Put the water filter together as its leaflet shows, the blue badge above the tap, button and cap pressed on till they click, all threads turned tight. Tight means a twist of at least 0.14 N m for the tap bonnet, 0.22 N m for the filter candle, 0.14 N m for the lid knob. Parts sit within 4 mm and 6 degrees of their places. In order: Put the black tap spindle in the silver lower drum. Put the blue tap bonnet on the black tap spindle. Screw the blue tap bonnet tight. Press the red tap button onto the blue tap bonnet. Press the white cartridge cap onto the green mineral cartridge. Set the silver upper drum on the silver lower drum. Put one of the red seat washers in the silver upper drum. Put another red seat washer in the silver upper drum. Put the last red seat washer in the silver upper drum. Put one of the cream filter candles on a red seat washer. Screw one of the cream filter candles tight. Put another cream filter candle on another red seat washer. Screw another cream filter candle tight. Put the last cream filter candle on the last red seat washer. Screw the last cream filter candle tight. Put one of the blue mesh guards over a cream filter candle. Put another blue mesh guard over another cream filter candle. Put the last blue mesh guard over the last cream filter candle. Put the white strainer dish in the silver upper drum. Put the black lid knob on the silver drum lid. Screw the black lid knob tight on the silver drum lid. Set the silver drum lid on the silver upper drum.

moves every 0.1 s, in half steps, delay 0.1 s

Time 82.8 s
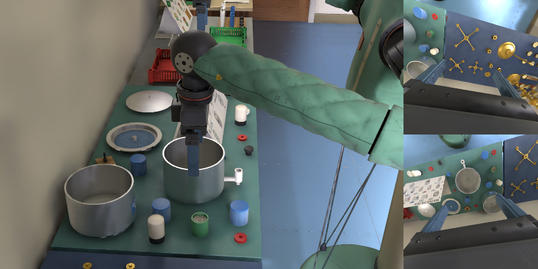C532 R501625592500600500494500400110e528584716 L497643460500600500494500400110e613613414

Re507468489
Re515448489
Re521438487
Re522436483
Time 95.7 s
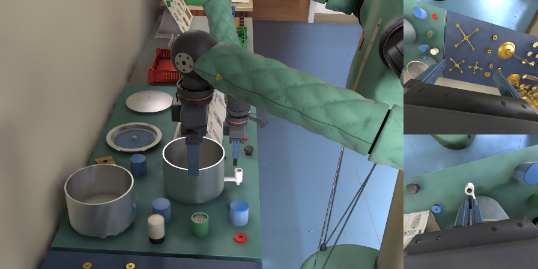C532 R529736601500600500494500400006e518600698 L498643461500600500494500400110e613613414

R523516501e495562518
R520520502e495556512
R509516503
hold
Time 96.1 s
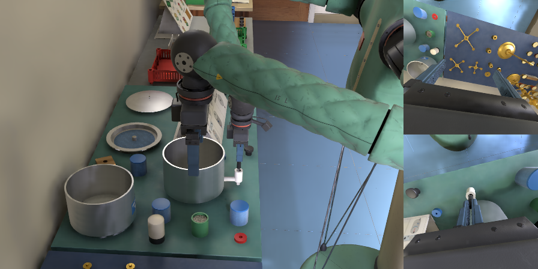C532 R532739601500600500494500400006e517608701 L497643461500600500494500400110e613613414

hold
R502498499
hold
hold
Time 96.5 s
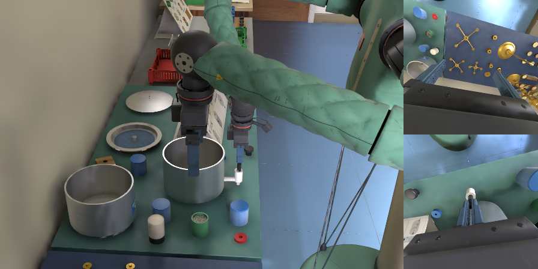C532 R532740601500600500494500400006e517609701 L498643460500600500494500400110e613613414

R503502503
R503508503
R502510501
R501510502
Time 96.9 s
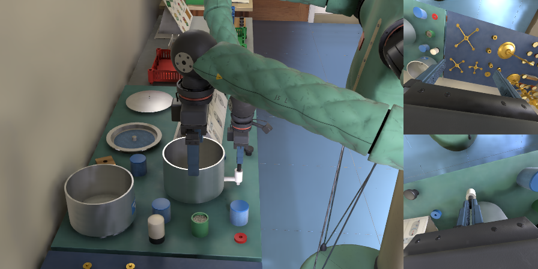C532 R532741601500600500494500400006e517610701 L498643461500600500494500400110e613613414

R502496501
hold
hold
hold
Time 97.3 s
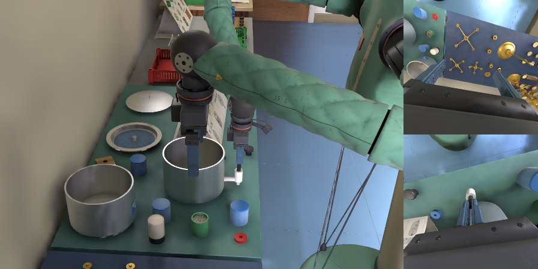C532 R532741601500600500494500400006e517610701 L498643461500600500494500400110e613613414

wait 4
R501496502
hold
R501498502
R502504501
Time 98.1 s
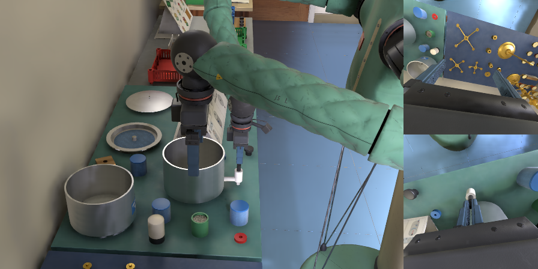C532 R532741601500600500494500400006e517610701 L498643461500600500494500400110e613613414

R502508501
R502510501
R502508501
R502508501
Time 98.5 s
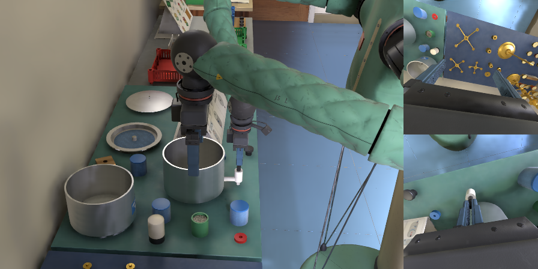C532 R532743601500600500494500400006e517612701 L498643461500600500494500400110e613613414

R502510501
R502510501
R502510501
R502510501
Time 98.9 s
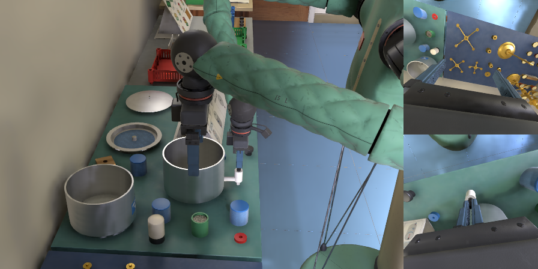C532 R532745601500600500494500400006e516614700 L498643461500600500494500400110e613613414

R502510501
R502508501
R502504501
R502498501
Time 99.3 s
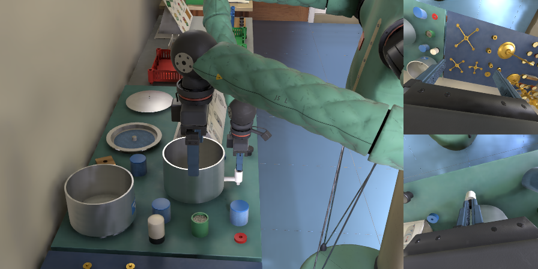C532 R532748601500600500494500400006e516616700 L498643461500600500494500400110e613613414

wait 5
R502498501500500500513
hold
hold
hold
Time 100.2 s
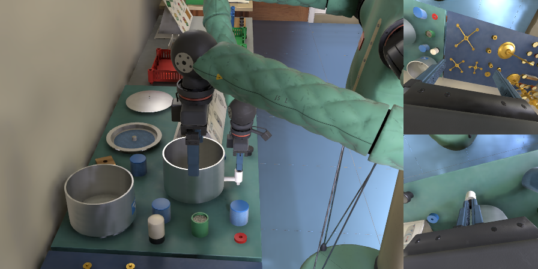C532 R532748601500600500494500400015e516616700 L498643461500600500494500400110e613613414

R501486502
R501458502
R499440517500508500500
R495454558500532500500
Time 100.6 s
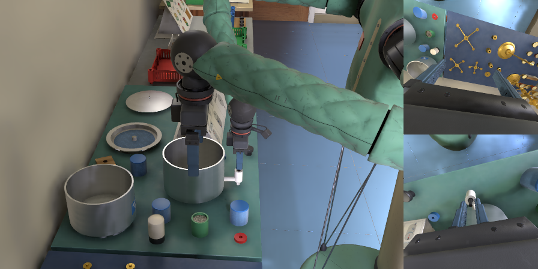C532 R532746601500600500494500400019e517613701 L497643461500600500494500400110e613613414

R487482596500556500518e531492597
R482514612500568500500e537518602
R473532611500572500534e539532601
R462542603500572500500e539542588
